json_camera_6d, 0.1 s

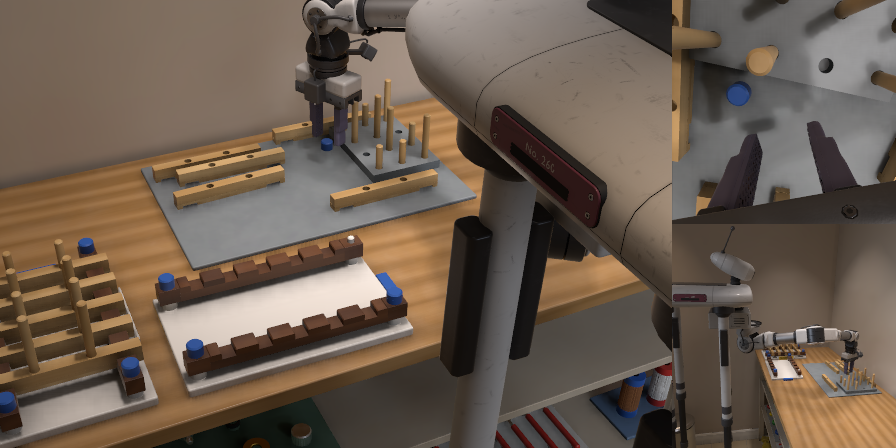R -13 -159 1617, 0 82 57, 76 36 -53, 40. Base. Camera 855, 0 -82 -57
{"arm": {"position": [-0.013, -0.159, 1.617], "rotation": [0.647, -0.432, 0.628, 0.763, 0.364, -0.535], "gripper": 0.040}, "base": [0.000, 0.000, 0.000]}

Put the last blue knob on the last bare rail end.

{"arm": {"position": [-0.016, -0.172, 1.650], "rotation": [0.752, -0.381, 0.538, 0.659, 0.425, -0.621], "gripper": 0.040}, "base": [0.000, 0.000, 0.000]}
